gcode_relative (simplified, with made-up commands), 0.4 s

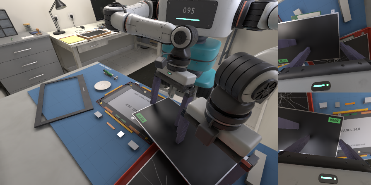R 444 77 71, 20 -4 -98, -36 -93 -4, 128. L 551 238 70, -1 -3 -100, 36 93 -3, 128. Base. Camera 792 229 443, -63 -49 -61, -60 80 -2

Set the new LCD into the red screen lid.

T1 G91 G1 X-0.3 Y0.8 Z-0.2
T2 G91 G1 X-0.1 Y1.9 Z0.2 A0.0 B0.0 C0.0 S127.8
M100 (base) 0.0 0.1 0.2
